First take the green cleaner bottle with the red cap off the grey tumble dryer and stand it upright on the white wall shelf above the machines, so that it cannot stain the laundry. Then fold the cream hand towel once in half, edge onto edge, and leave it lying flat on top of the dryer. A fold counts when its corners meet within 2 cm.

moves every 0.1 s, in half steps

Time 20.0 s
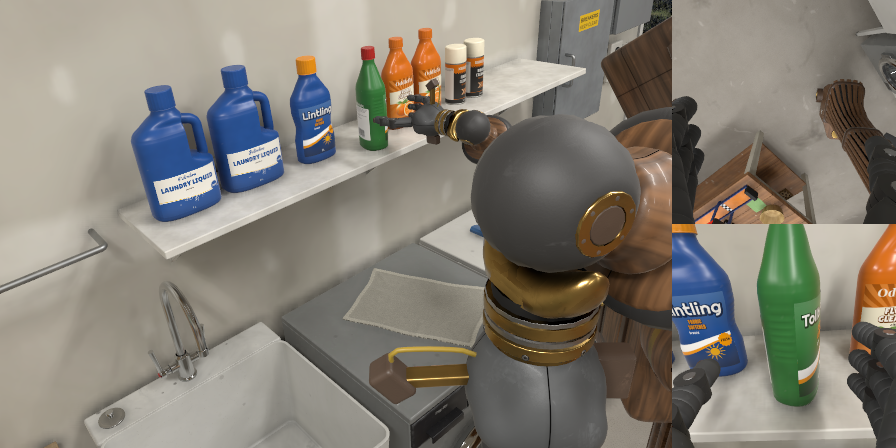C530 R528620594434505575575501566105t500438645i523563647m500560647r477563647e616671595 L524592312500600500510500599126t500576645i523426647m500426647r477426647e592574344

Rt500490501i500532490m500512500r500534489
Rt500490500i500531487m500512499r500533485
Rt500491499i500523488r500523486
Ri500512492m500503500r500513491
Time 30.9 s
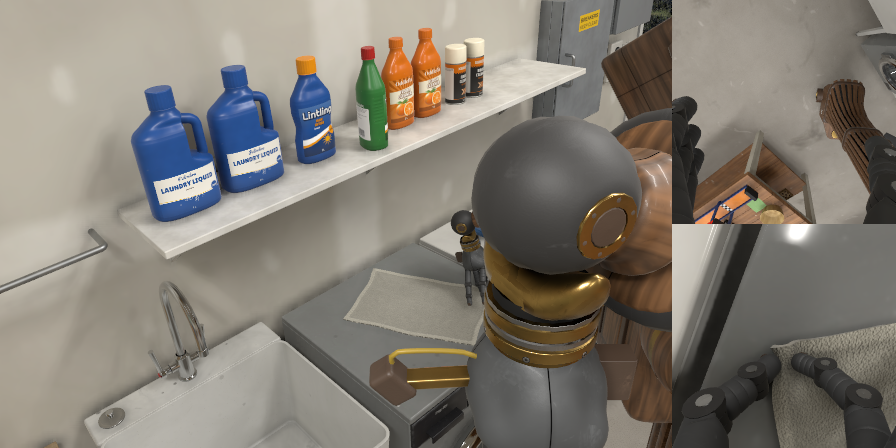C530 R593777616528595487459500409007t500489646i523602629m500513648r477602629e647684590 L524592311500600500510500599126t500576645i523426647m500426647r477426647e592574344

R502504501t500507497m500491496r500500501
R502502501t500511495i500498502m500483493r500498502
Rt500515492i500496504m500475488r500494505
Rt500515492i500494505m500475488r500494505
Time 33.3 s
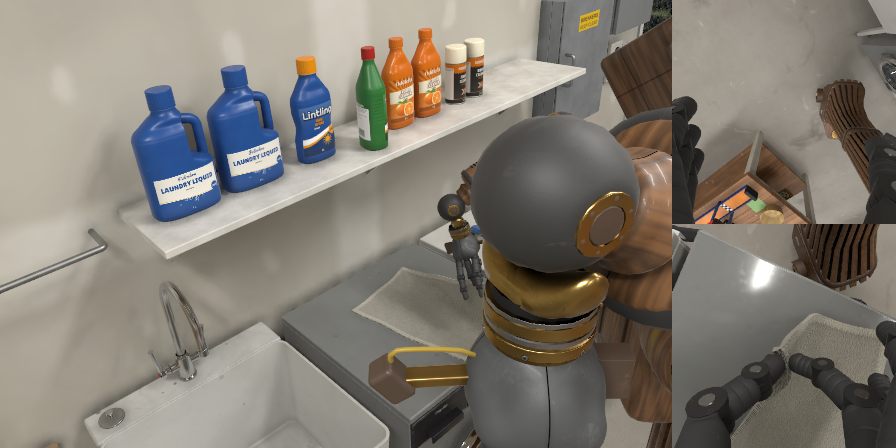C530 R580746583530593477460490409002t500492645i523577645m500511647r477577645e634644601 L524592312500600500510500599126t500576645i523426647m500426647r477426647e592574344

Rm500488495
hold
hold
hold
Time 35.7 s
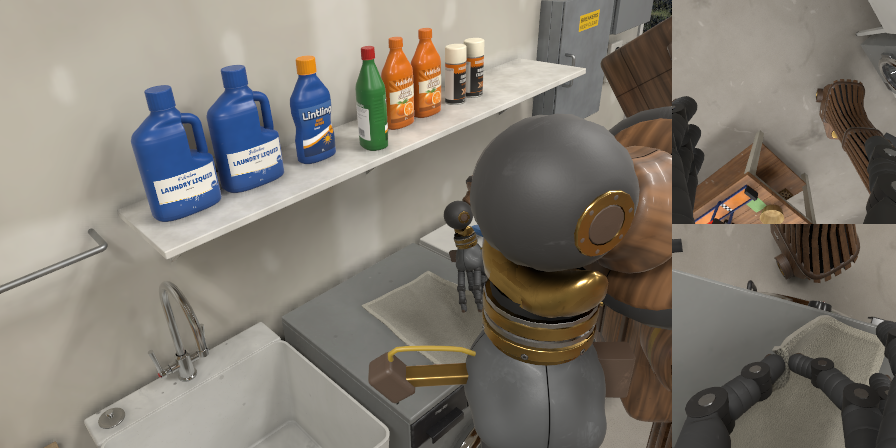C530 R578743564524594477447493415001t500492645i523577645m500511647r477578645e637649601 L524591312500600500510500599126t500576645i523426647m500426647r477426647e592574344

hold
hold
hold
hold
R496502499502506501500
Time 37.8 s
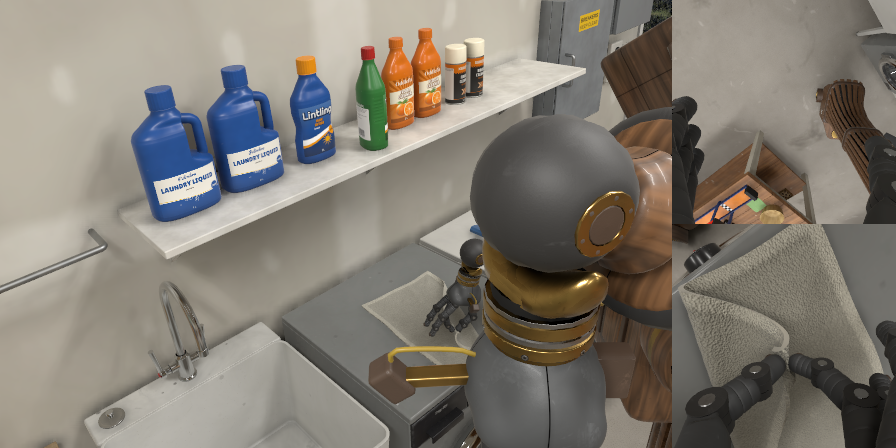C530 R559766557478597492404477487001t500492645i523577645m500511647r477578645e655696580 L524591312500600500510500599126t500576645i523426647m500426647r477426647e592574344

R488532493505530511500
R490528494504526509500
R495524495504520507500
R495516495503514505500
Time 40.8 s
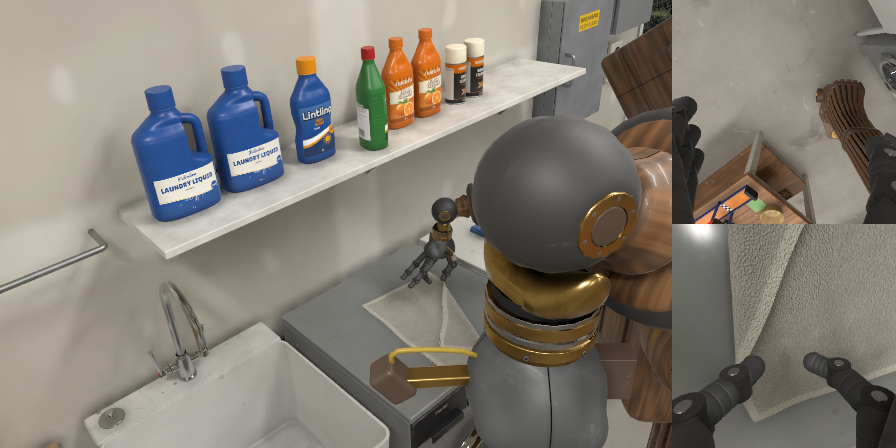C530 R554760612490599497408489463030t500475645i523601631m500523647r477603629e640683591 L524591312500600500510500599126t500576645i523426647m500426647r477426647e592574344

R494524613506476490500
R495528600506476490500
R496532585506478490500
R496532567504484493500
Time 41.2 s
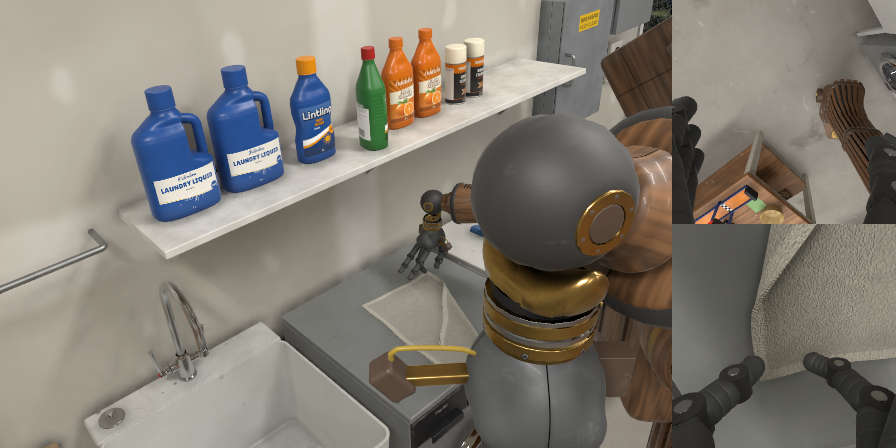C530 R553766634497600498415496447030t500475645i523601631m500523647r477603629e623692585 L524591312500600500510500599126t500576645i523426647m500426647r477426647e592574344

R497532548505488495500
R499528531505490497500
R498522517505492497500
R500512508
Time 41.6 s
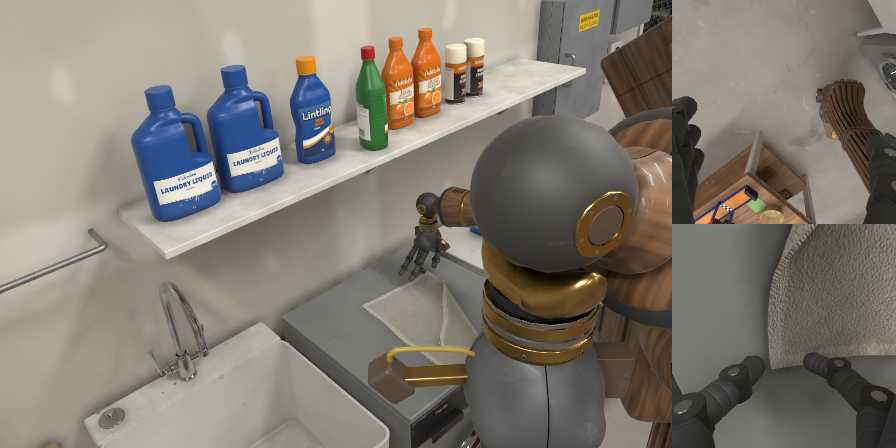C530 R552772642499600499419499441030t500475645i523601631m500523647r477603629e610693582 L524591312500600500510500599126t500576645i523426647m500426647r477426647e592574344

hold
R500500502
hold
hold
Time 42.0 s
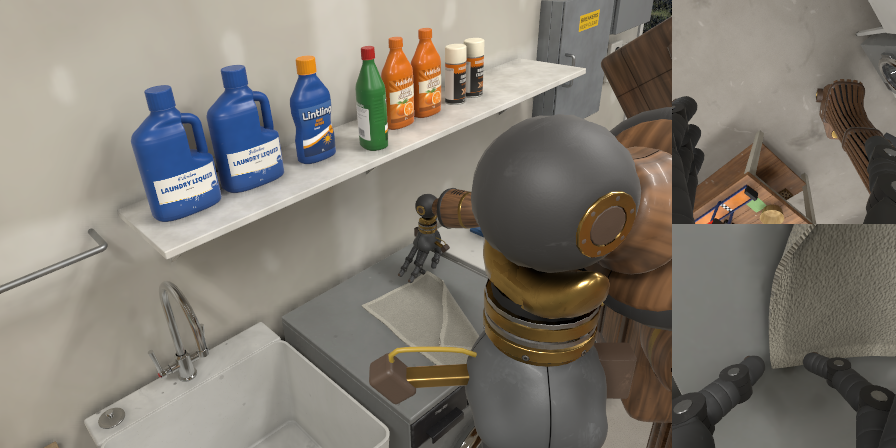C530 R552773642500600500420500441030t500475645i523601631m500523647r477603629e609693582 L524591312500600500510500599126t500576645i523426647m500426647r477426647e592574344

R500502500
R500506502
R499510504
R499510504
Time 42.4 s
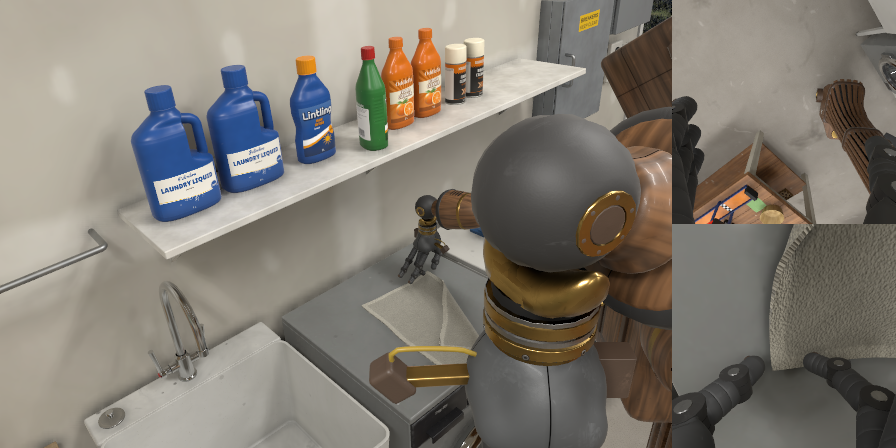C530 R552774643500600500419500441030t500475645i523601631m500523647r477603629e607692581 L524591312500600500510500599126t500576645i523426647m500426647r477426647e592574344

R499510502
R500510500
R500510500
R500508500
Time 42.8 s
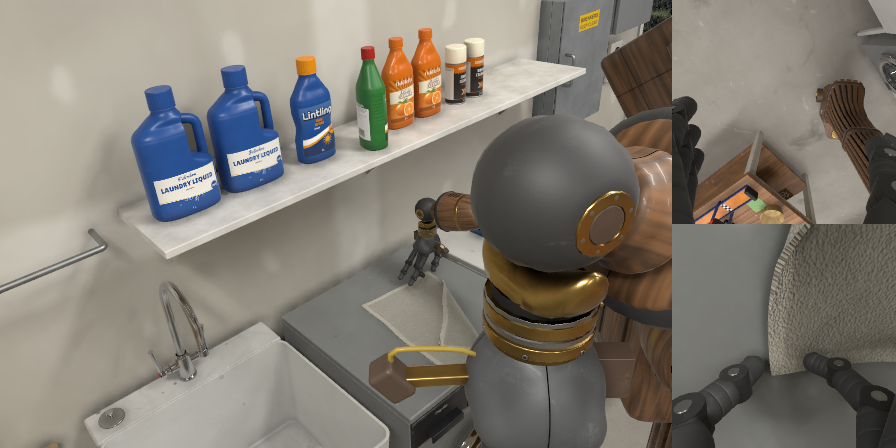C530 R552777643500600500420500441030t500475645i523601631m500523647r477603629e605692581 L524591312500600500510500599126t500576645i523426647m500426647r477426647e592574344

R500508500
R502512500
R500500500
hold
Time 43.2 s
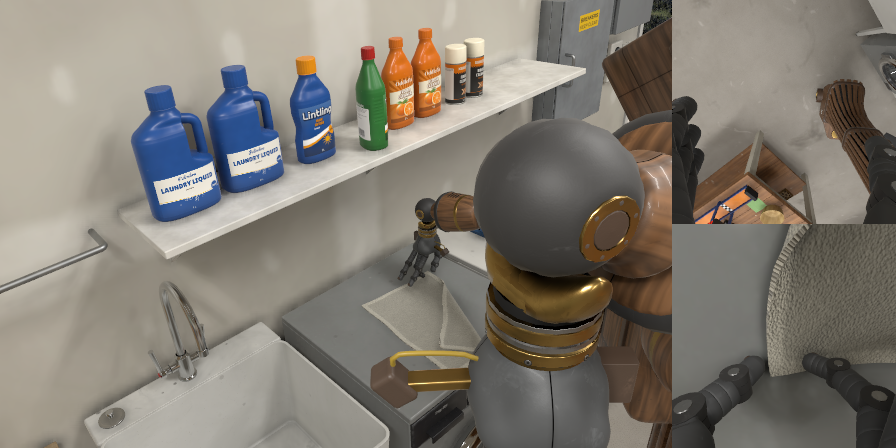C530 R552777643500600500420500441030t500475645i523601631m500523646r477603629e604692580 L524592311500600501510499599126t500576645i523426647m500426647r477426647e592574344

hold
hold
hold
hold
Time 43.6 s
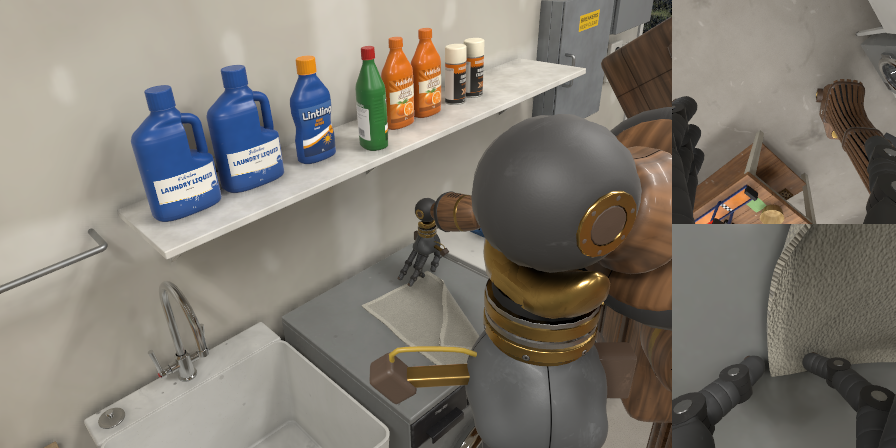C530 R552777643500600500420500441030t500475645i523601631m500523646r477603629e604692580 L524592311500600500510500599126t500576645i523426647m500426647r477426647e592574344

Rt500502500i500502498m500499501
R502502501t500505500m500496500
Rm500495500
Rt500505500m500495500
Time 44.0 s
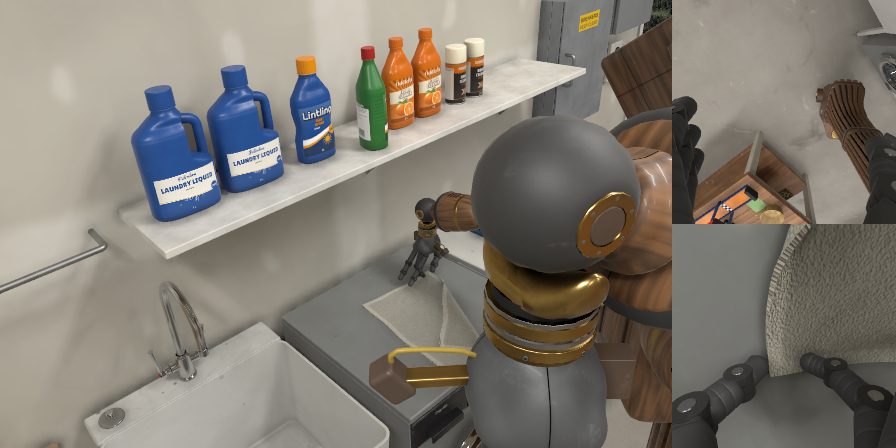C530 R552777643500600500420500441023t500479645i523600631m500520646r477603629e604692581 L524592311500600500510500599126t500576645i523426647m500426647r477426647e592574344

Rt500505500m500495500
Rt500505500m500495500
Rt500505500m500495500
Rt500505500m500495500
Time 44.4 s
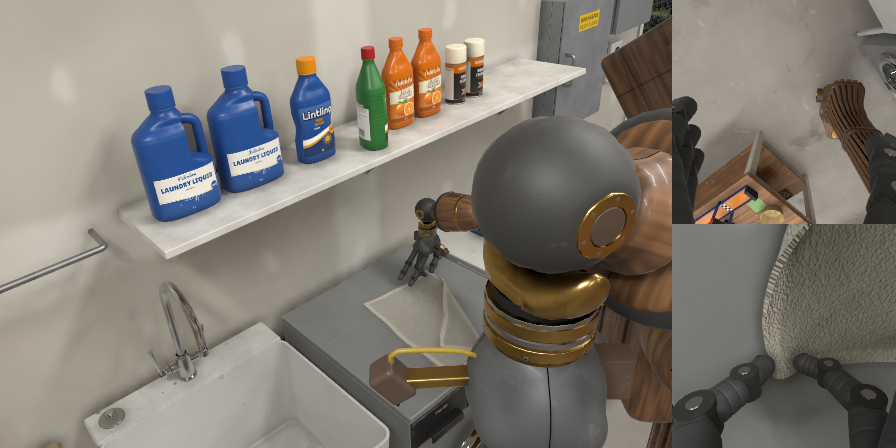C530 R552777643500600500420500441013t500484645i523600632m500515646r477603629e604692581 L524592311500600500510500599126t500576645i523426647m500426647r477426647e592574344

Rt500505500m500496500
R500504500t500505500m500496500
Rt500505500m500495500
R502502500t500506499m500498500
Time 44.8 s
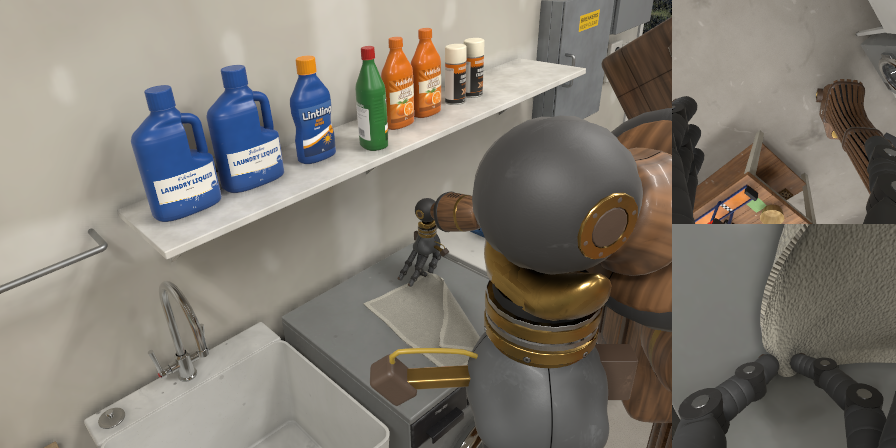C530 R552777643500600500420500441008t500487646i523600632m500513647r477603629e604692580 L524592311500600500510500599126t500576645i523426647m500426647r477426647e592574344

Rt500507499m500501500
Rt500506498m500493498
Rt500511495i500499500m500484493r500497502
Rt500516492i500496503m500475489r500494505
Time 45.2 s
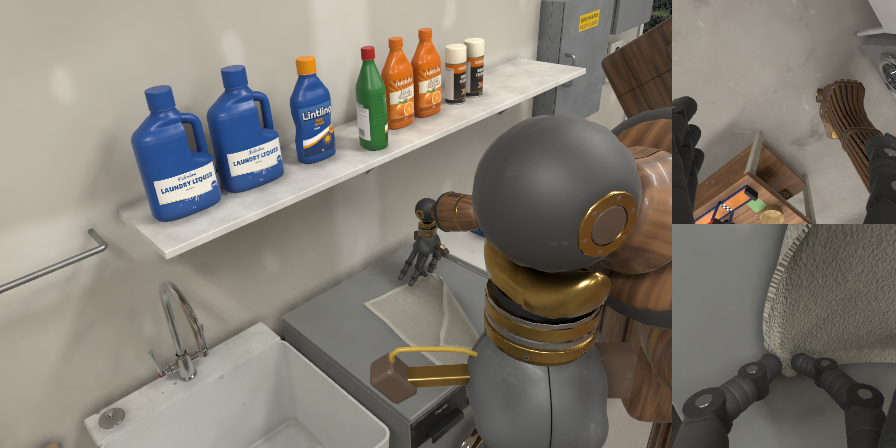C530 R552777643500600500419500441002t500491645i523598633m500510646r477601631e604692581 L524591312500600500510500599126t500576645i523426647m500426647r477426647e592574344

Rt500516491i500494505m500474487r500494505
Ri500495504m500478489r500494505
Ri500497502r500494505
Ri500497502r500493505
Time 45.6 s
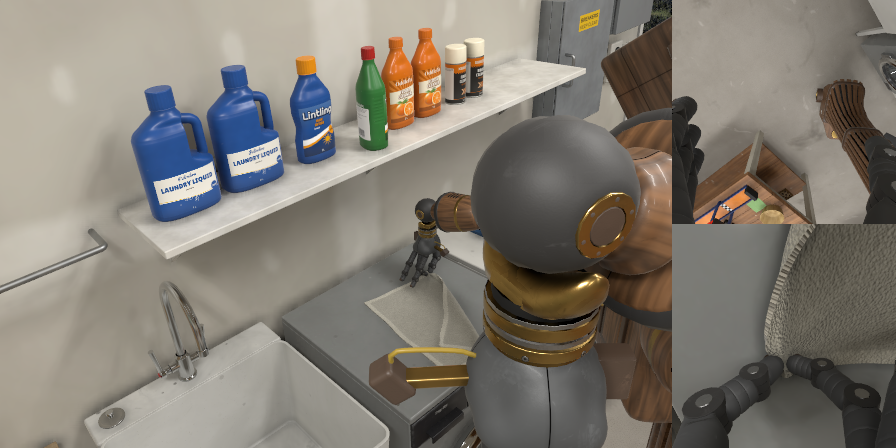C530 R552777643500600500419500441001t500491644i523591639m500510645r477594636e604692580 L524592311500600500510500599126t500576645i523426647m500426647r477426647e592574344

Rr500493505
R500500500i500497502
R496490499498500500500i500497502r500496503
R486476495
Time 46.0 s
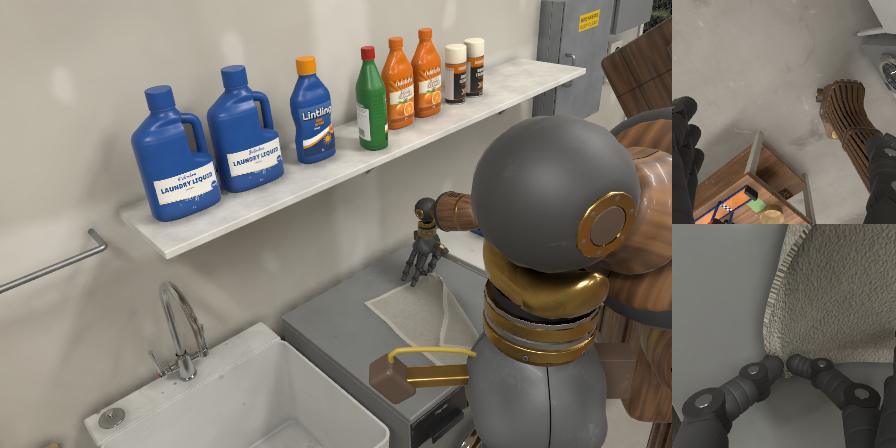C530 R551776643500600499419499441001t500491644i523588640m500510645r477588641e604692581 L524592312500600500510500599126t500576645i523426647m500426647r477426647e592574344

R473458492497500503500t500515493i500498501r500499500
R464444486495500505500r500501499
R455434482494500508500
R445430478494500508500i500498501
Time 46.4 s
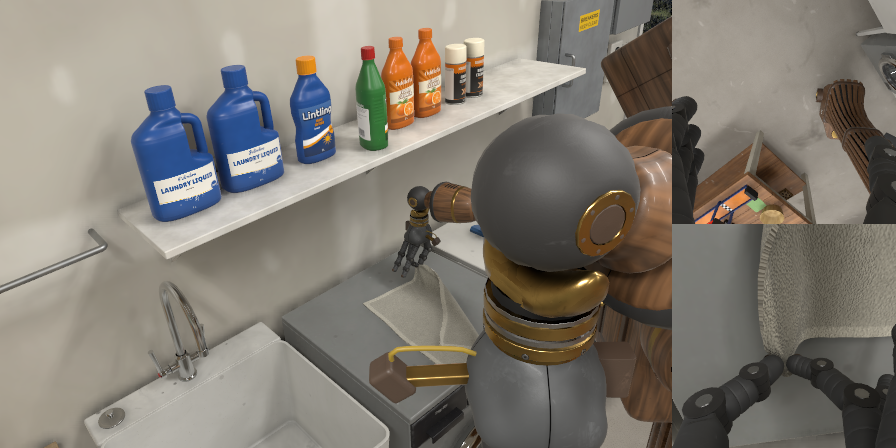C530 R543763640496600496420494441001t500491644i523586641m500510645r477584643e605690582 L524591312500600500510500599126t500576645i523426647m500426647r477426647e592574344

R437430476494502510500i500497501
R432436473494502510500
R429446472494500508500i500497502
R429458472496500507500i500495502
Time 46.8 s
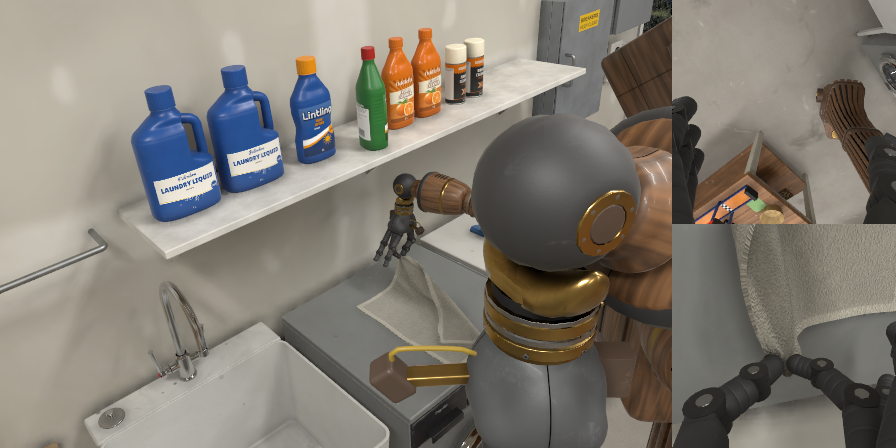C530 R528750634489599492420486442001t500491644i523583643m500510645r477584643e599687581 L524591312500600500510500599126t500576645i523426647m500426647r477426647e592574344

R441472477496500507500
R457484484498500507500i500498501
R475490490i500498501
hold
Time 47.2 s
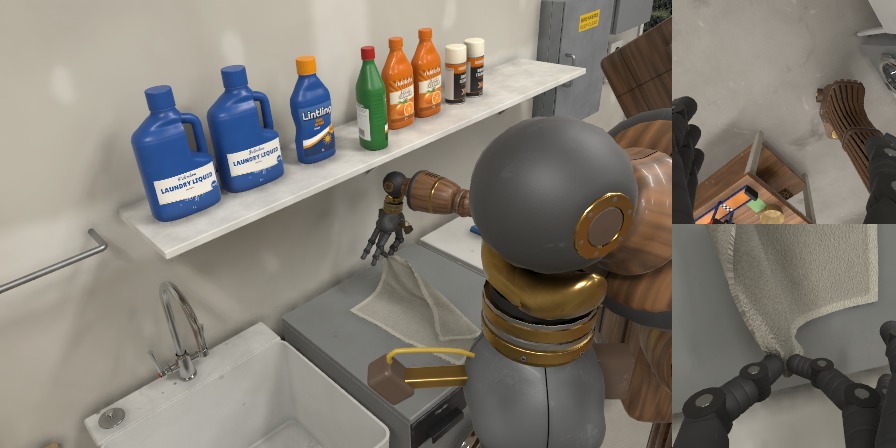C530 R519747630486599491420483442001t500491644i523579645m500510645r477584643e592685579 L524592312500600500510500599126t500576645i523426647m500426647r477426647e592574344

hold
hold
hold
R500500500
hold
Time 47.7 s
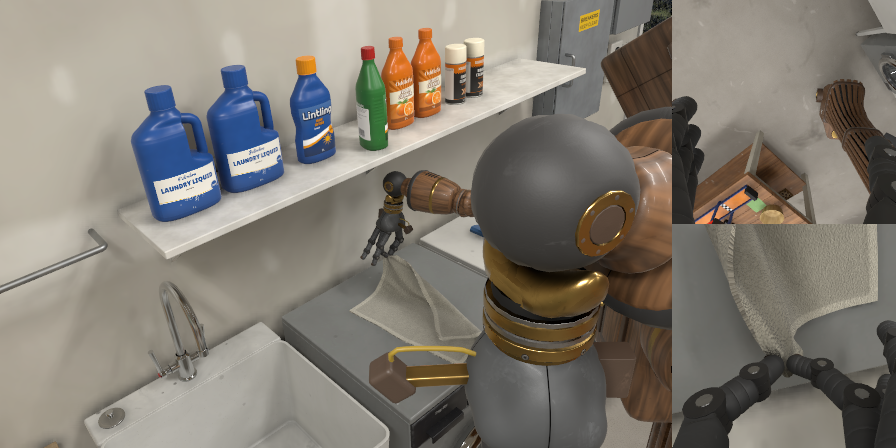C530 R519747630486599491420483442001t500491644i523578645m500510645r477584643e592685579 L524591312500600500510500599126t500576645i523426647m500426647r477426647e592574344

R497498495
R490496484499498502500
R478496468497494505500
R466498453495490505500
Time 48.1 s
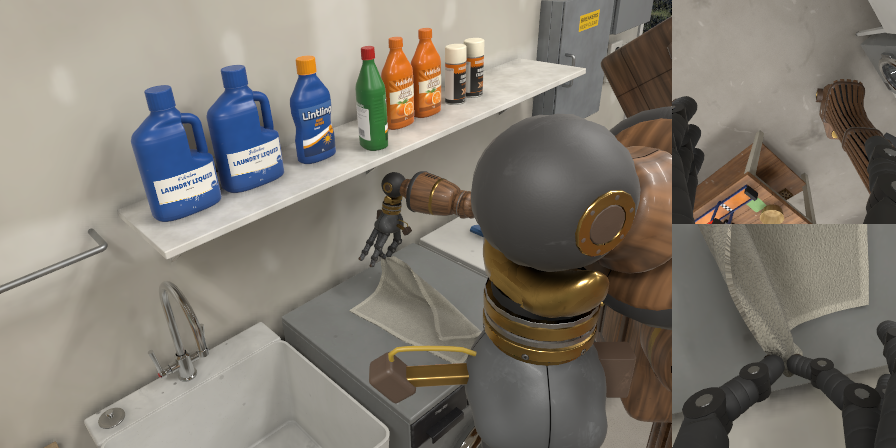C530 R517747627484598489422481441001t500491644i523578645m500510645r477584643e592686578 L524591312500600500510500599126t500576645i523426647m500426647r477426647e592574344

R458504446493488506500
R455512449493486506500
R461518460495488505500
R471518472495492505500
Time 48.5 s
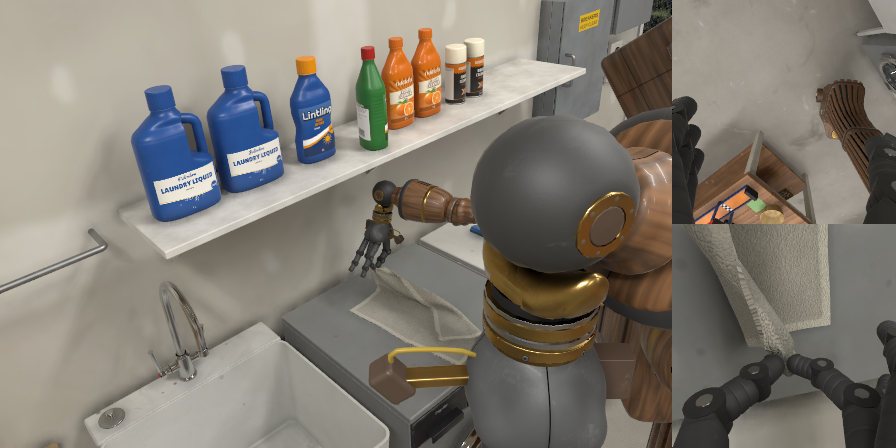C530 R508749616482597483429475435001t500491644i523578645m500510645r477584643e586687573 L524592311500600500510500599126t500576645i523426647m500426647r477426647e592574344

R482514484
R492506494499498502500
hold
hold
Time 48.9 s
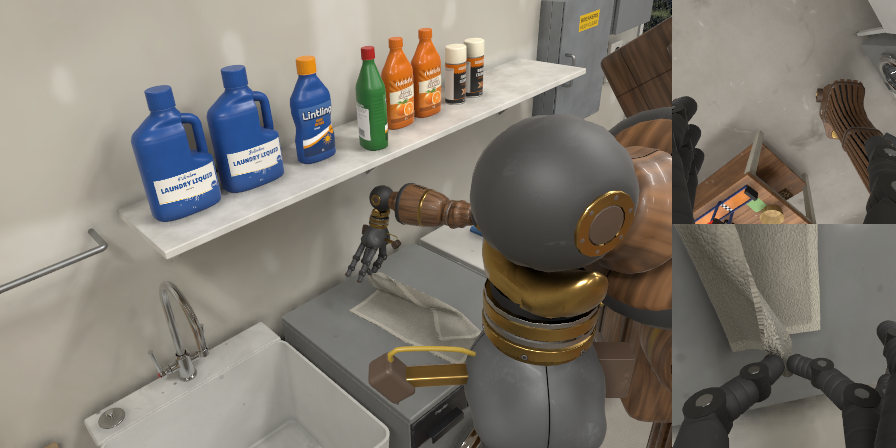C530 R505751614480596481430473434001t500491644i523578645m500510646r477584643e584687572 L524591312500600500510500599126t500576645i523426647m500426647r477426647e592574344

hold
hold
hold
hold
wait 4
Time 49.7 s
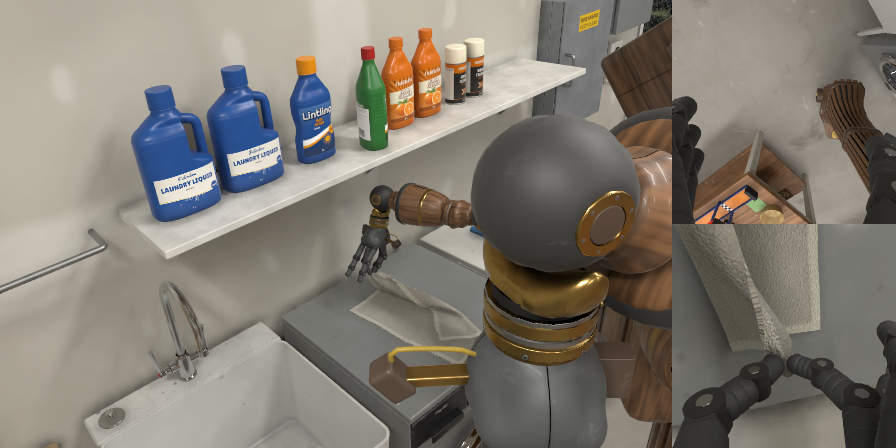C530 R505751614480596481430473434001t500491644i523578645m500510646r477584643e584687572 L524591312500600500510500599126t500576645i523426647m500426647r477426647e592574344

R492508492
R482518486
R472534480500498502500
R468546477501500504500
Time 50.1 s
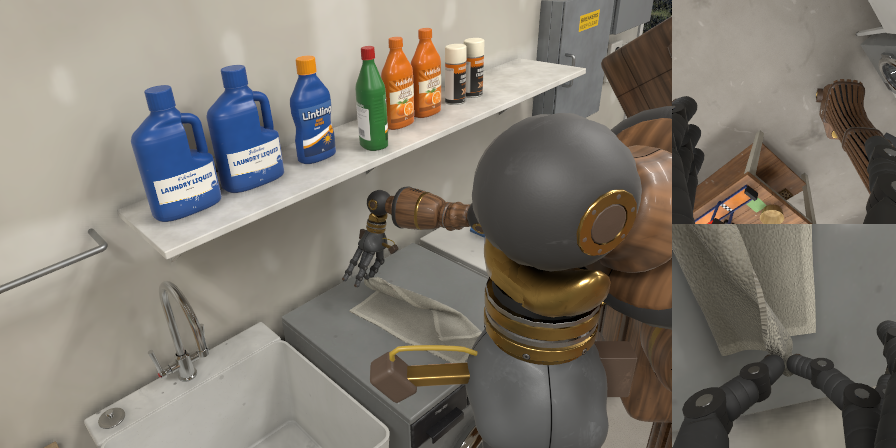C530 R502755611480596481431472433001t500491644i523578645m500510646r477584643e580685569 L524591312500600500510500599126t500576645i523426647m500426647r477426647e592574344

R468556477504502507500
R471558480506502509500
R478554485506502509500
R486544491509502510500
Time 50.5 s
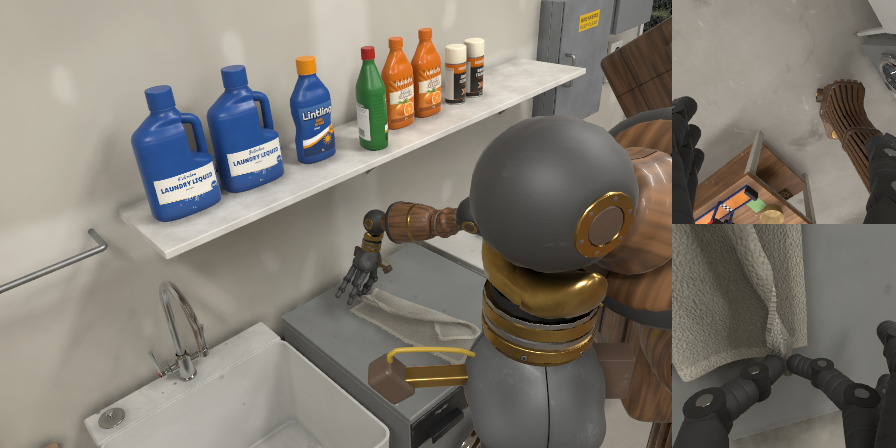C530 R496767607474595484431471433001t500491644i523578645m500510646r477584643e572681565 L524592312500600500510500599126t500576645i523426647m500426647r477426647e592574344

R490536494508502508500
R495526497506502507500
R494510499
hold
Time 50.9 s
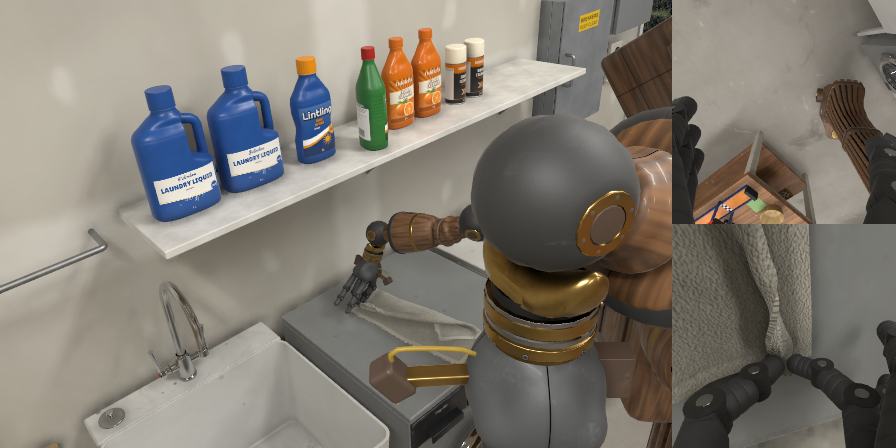C530 R494773606469595489432470433001t500491644i523578645m500510646r477584643e574685563 L524591312500600500510500599126t500576645i523426647m500426647r477426647e592574344

hold
hold
hold
hold
Rr500503498
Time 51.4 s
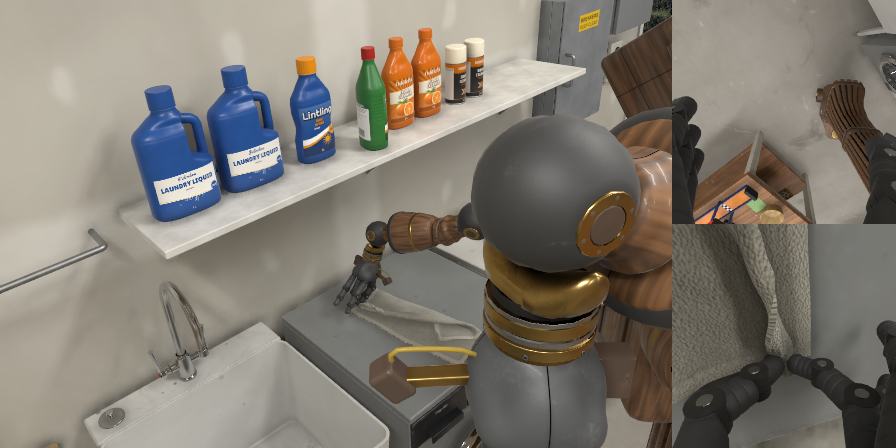C530 R494773606469595489432470433001t500491644i523578645m500510646r477584643e573685563 L524591312500600500510500599126t500576645i523426647m500426647r477426647e592574344

R500496500t500510495i500504498m500483492r500506496
R500494500t500498498i500513493m500496497r500507495
R502492501t500487500i500518489m500510500r500513490
R502488501t500485501m500513501
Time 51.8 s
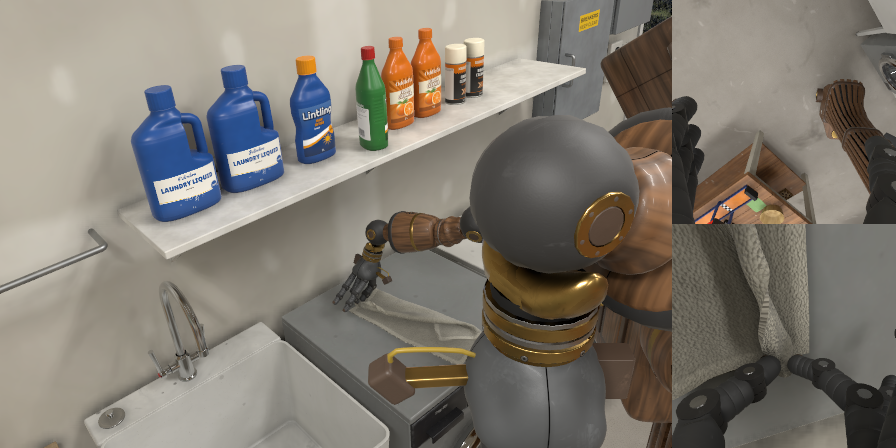C530 R494772606469595489432470433009t500486644i523591638m500513645r477589640e575687563 L524592312500600500510500599126t500576645i523426647m500426647r477426647e592574344

R502484500t500484501i500513491m500515502
R501476498500506498500t500491501i500510492m500508501
R505468497499510496500t500496500r500506496
R519468487499512494500r500506495
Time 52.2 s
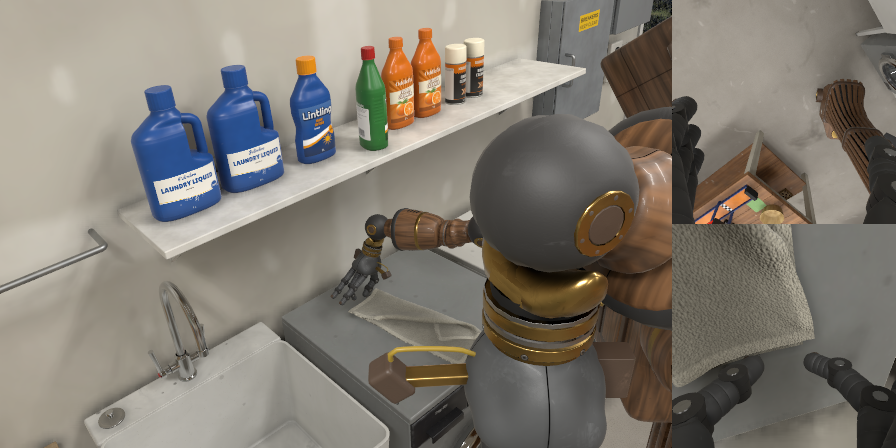C530 R495766606471595490428471437031t500475645i523602630m500523646r477595636e580692564 L524592312500600500510500599126t500576645i523426647m500426647r477426647e592574344

R535472475499514494500r500505496
R547478464498516492500m500499500r500506495
R556480460500518490500r500506495
R568482451500522490500
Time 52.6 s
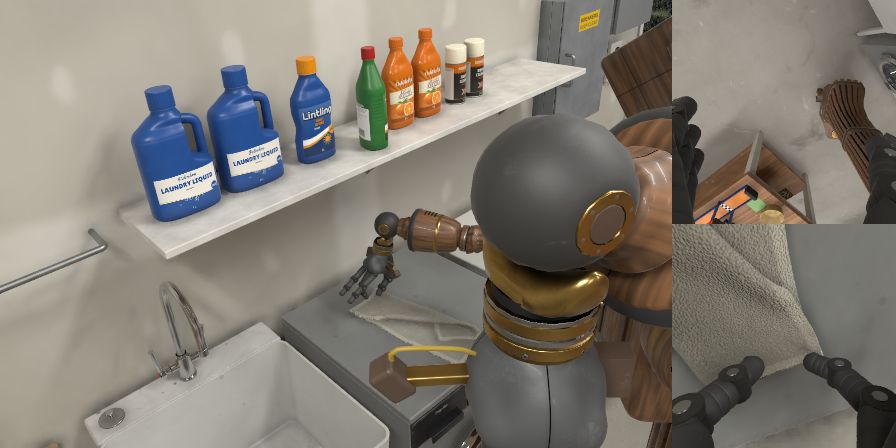C530 R506762598476597494419476447030t500475645i523603629m500523646r477601630e596703566 L524591312500600500510500599126t500576645i523426647m500426647r477426647e592574344

R578484440499526488500
R587486434499530486500
R592492430499532486500
R594502430499532486500
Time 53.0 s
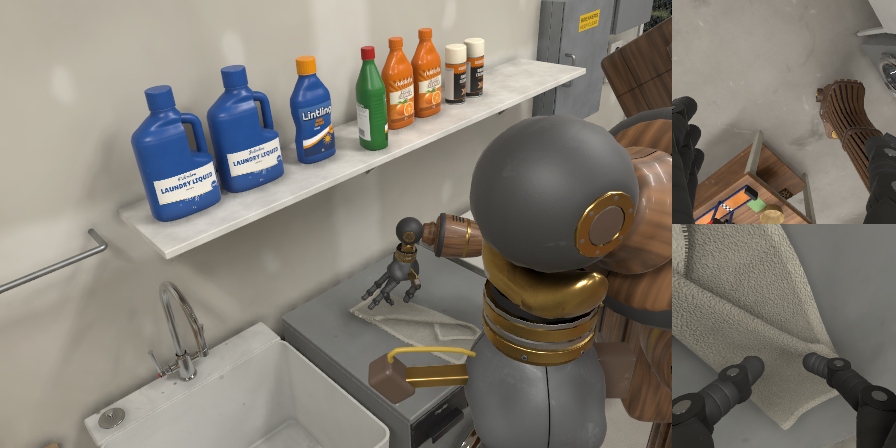C530 R525760583485599499407485467030t500475645i523603629m500523646r477603629e616710569 L524592312500600500510500599126t500576645i523426647m500426647r477426647e592574344

R592512430496530484500
R589522435496530484500
R584528438499530486500
R570534448499526488500
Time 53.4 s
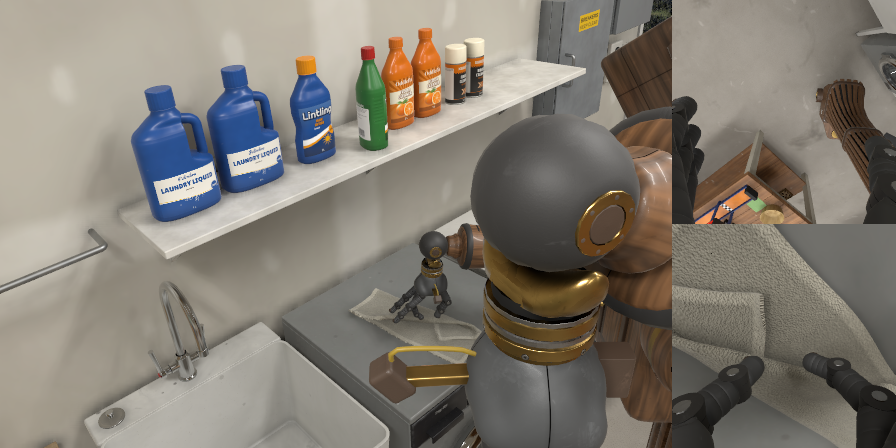C530 R545765570495600500401495489030t500475645i523603629m500523646r477603629e632713568 L524591312500600500510500599126t500576645i523426647m500426647r477426647e592574344

R554538460498522490500
R537538473498516492500
R522532482499512494500
R510520491499508496500
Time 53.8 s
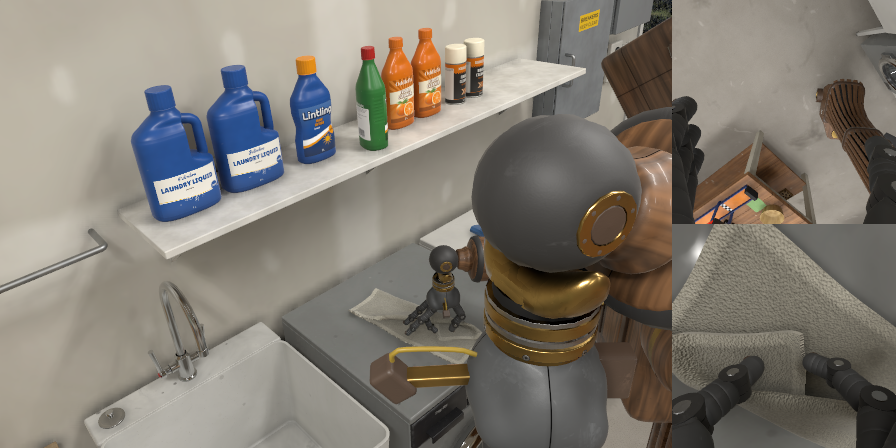C530 R552772564500600500400500500030t500475645i523603629m500523646r477603629e638716563 L524591312500600500510500599126t500576645i523426647m500426647r477426647e592574344

hold
hold
hold
hold
R498502500
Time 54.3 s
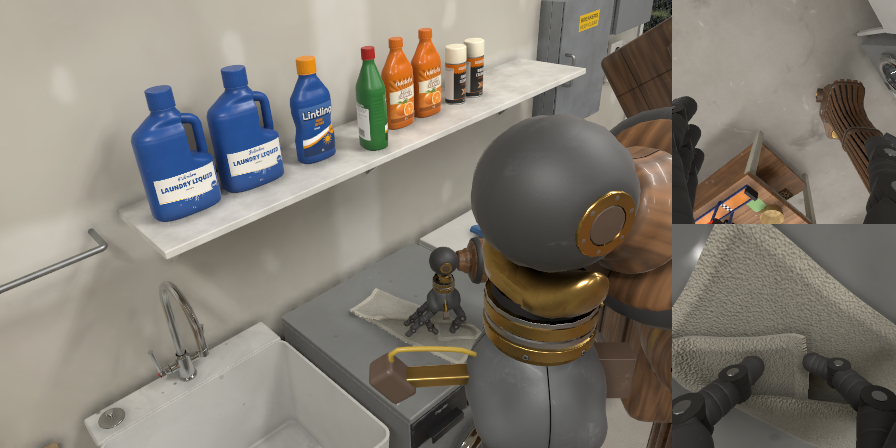C530 R552773564500600500400500501030t500475645i523603629m500523646r477603629e638717563 L524591312500600500510500599126t500576645i523426647m500426647r477426647e592574344

R496506501
R494508499
R494508499
R494510501
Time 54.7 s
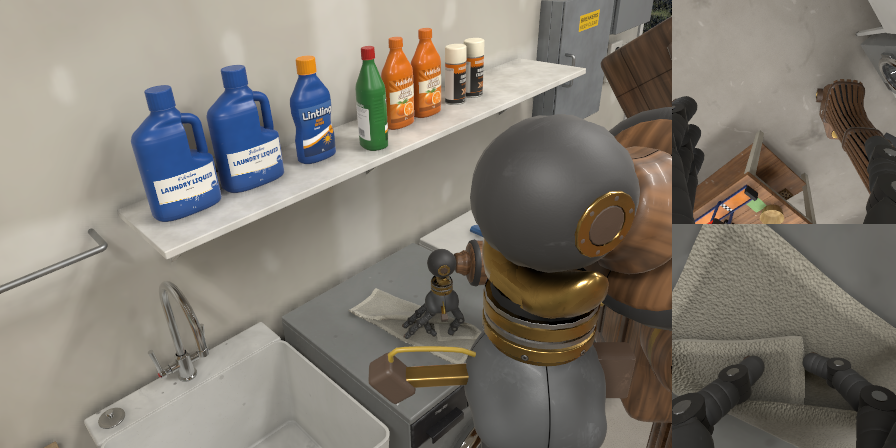C530 R551775564500600500400500501030t500475645i523603629m500523646r477603629e637718561 L524592312500600500510500599126t500576645i523426647m500426647r477426647e592574344

R498510500
R500508500
R500510500
R500510500t500501500
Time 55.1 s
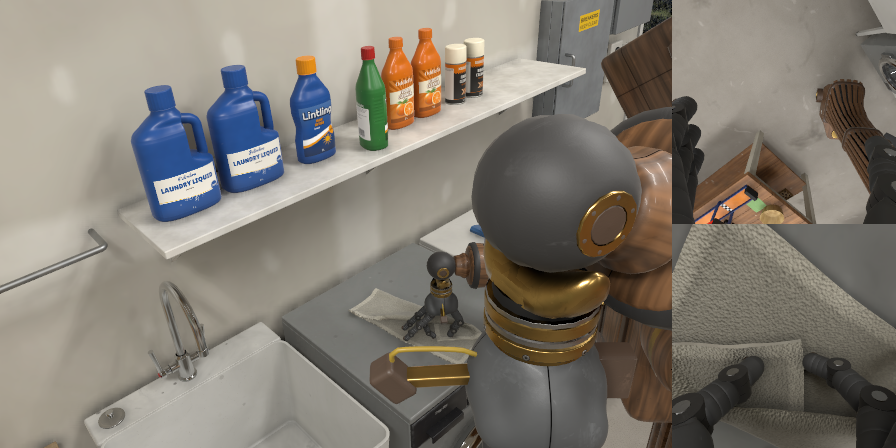C530 R551777564500600500400500501030t500475645i523603629m500522646r477603629e636719560 L524591312500600500510500599126t500576645i523426647m500426647r477426647e592574344

R500500500
hold
hold
Rt500500501
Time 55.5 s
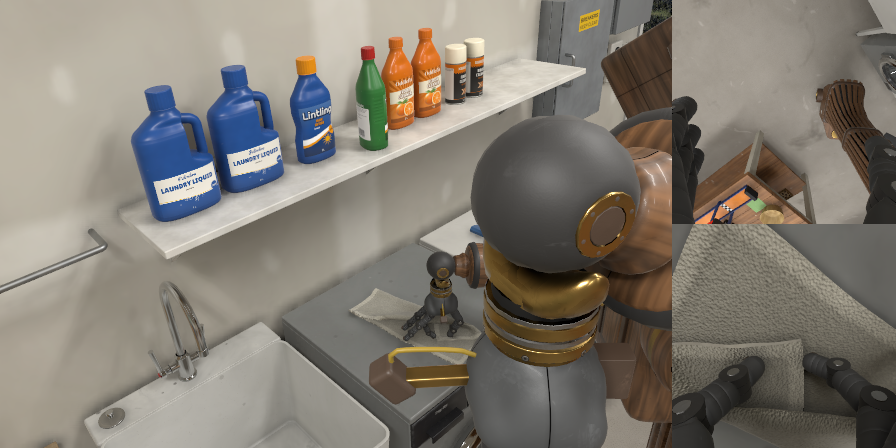C530 R551776564500600500400500501030t500475645i523603629m500522646r477603629e636719560 L524592312500600500510500599126t500576645i523426647m500426647r477426647e592574344

hold
hold
R500500500t500502500m500499500
R500498500t500505500m500496500
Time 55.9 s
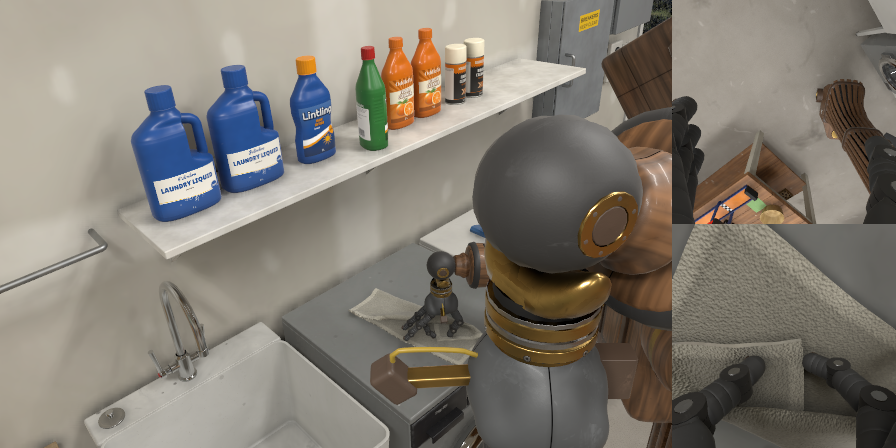C530 R551776564500600500400500501029t500476645i523603629m500522646r477603629e636719560 L524592311500600500510500599126t500576645i523426647m500426647r477426647e592574344

hold
Rt500505500m500496500
Rt500505500m500496500
Rt500505500m500496500
Rt500505500m500496500
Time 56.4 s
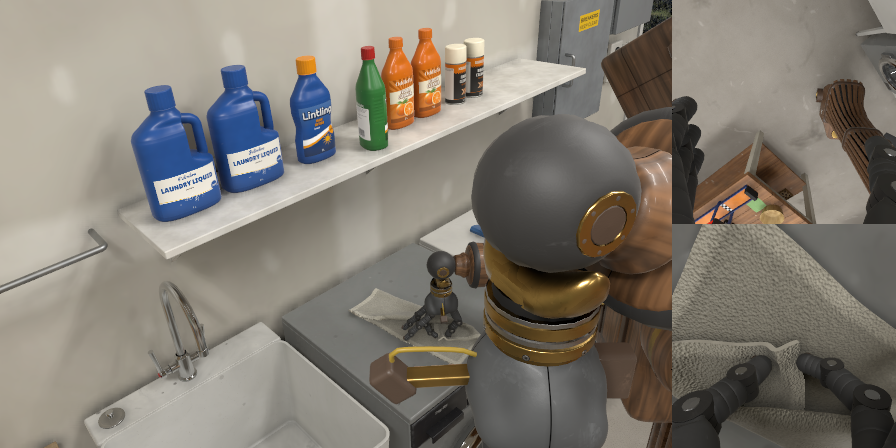C530 R551776564500600500400500501018t500482645i523603629m500517646r477603629e636718560 L524591312500600500510500599126t500576645i523426647m500426647r477426647e592574344

Rt500505500m500496500
Rt500505500m500496500
Rt500506500m500495500
Rt500506500m500495500
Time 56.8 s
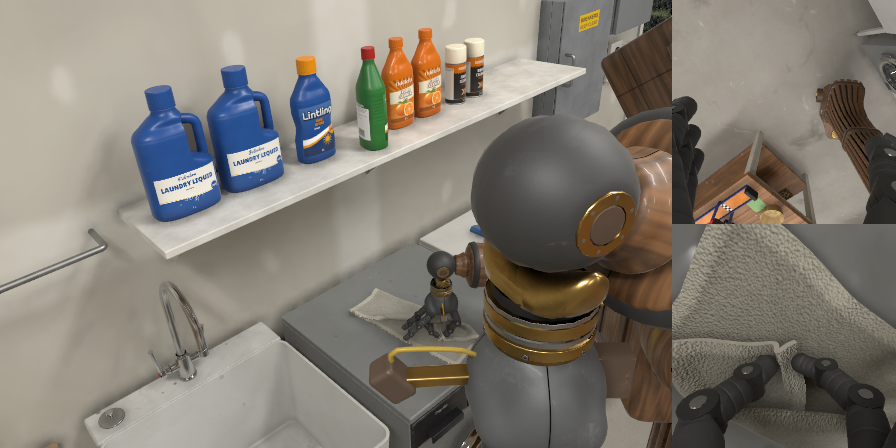C530 R551776564500600500400500501009t500486645i523603629m500513647r477603629e636718560 L524591312500600500510500599126t500576645i523426647m500426647r477426647e592574344

Rt500506500m500495500
Rt500506500m500495500
Rt500506499m500494499
Rt500507499m500493499
Rt500503498m500496498
Rt500509496i500498502m500487494r500499501
Rt500515493i500494505m500478489r500496504
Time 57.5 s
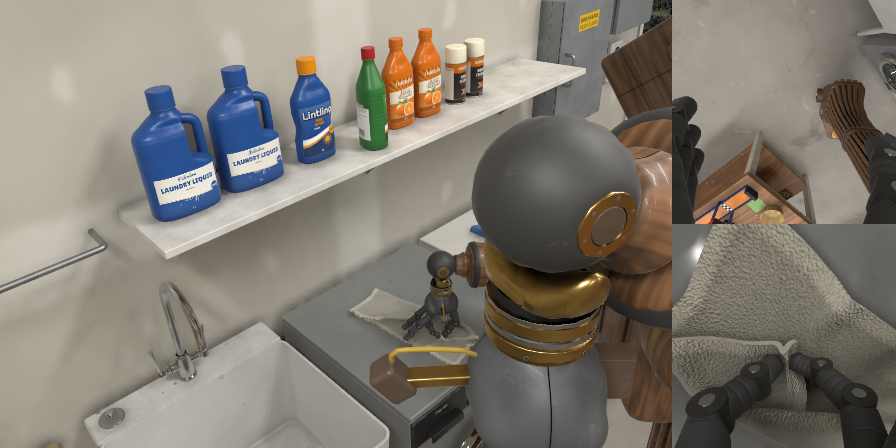C530 R551776564500600500400500501002t500491646i523602630m500511647r477602630e636718560 L524592312500600500510500599126t500576645i523426647m500426647r477426647e592574344

Rt500519490m500472485r500492506
Ri500494505r500492506
R502500500500498500500i500494505r500494505
R504494501500494500500t500518491i500494505r500493504
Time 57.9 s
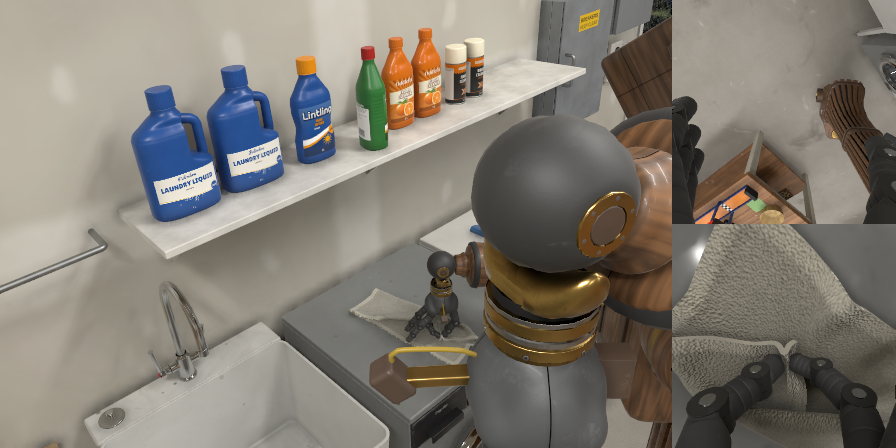C530 R551776564500600500400500500001t500492645i523595636m500510647r477594636e636718560 L524592312500600500510500599126t500576645i523426647m500426647r477426647e592574344

R506486501500488500500i500493505r500493504
R510478498499482502500i500493504m500473486r500493504
R515470494499476502500i500495503r500493504
R520464491499470502500i500494503r500493504
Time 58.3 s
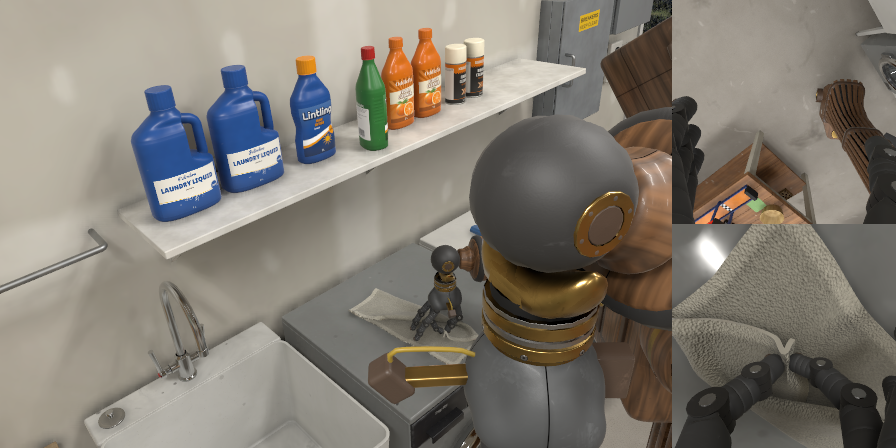C530 R553770563499600499401499484001t500492645i523587640m500510647r477585641e639716564 L524592312500600500510500599126t500576645i523426647m500426647r477426647e592574344

R523462484499468502500i500493504r500493504
R522468474499466504500r500493503
R521476466499466504500i500495503
R521484460499466502500
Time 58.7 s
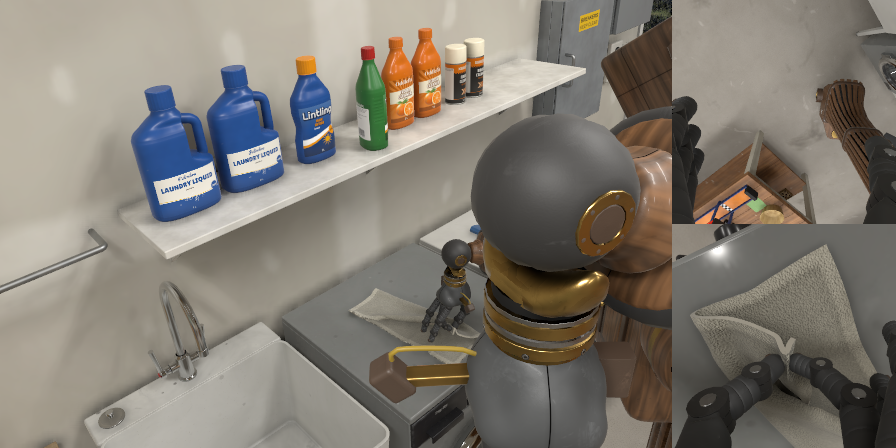C530 R558764557496600498409496460001t500492645i523581644m500510647r477578645e645711569 L524591312500600500510500599126t500576645i523426647m500426647r477426647e592574344

R523492457499466502500
R521498460499468504500
R518500465499472502500
R514502474499480502500i500500499
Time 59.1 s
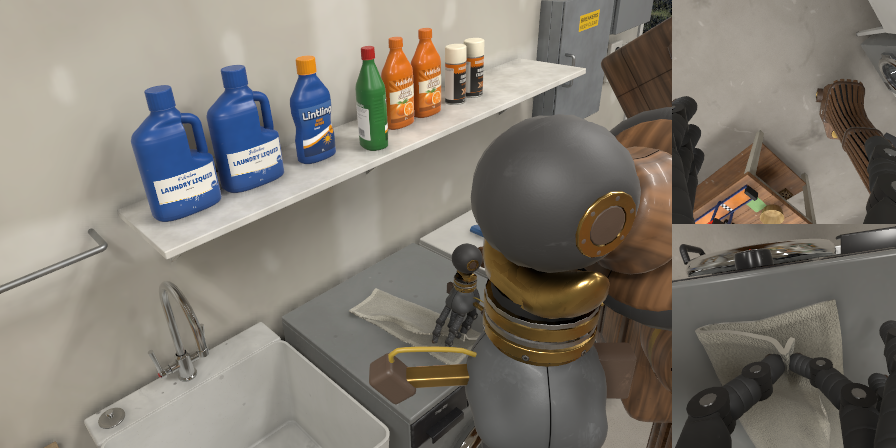C530 R562764549495600496420493440001t500492645i523580645m500510647r477577645e649713566 L524591312500600500510500599126t500576645i523426647m500426647r477426647e592574344

R510502481498486500500
R504500491498492500500
Ri500498501
Ri500498501
hold
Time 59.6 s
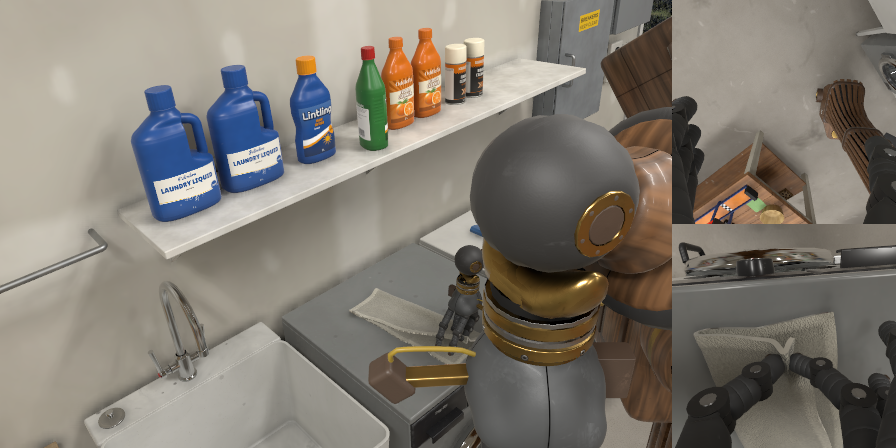C530 R563764547494600495423492437001t500492645i523578645m500510647r477577645e651713565 L524591312500600500510500599126t500576645i523426647m500426647r477426647e592574344

hold
R502490508
R502478516500498500500
R500462525500496500500
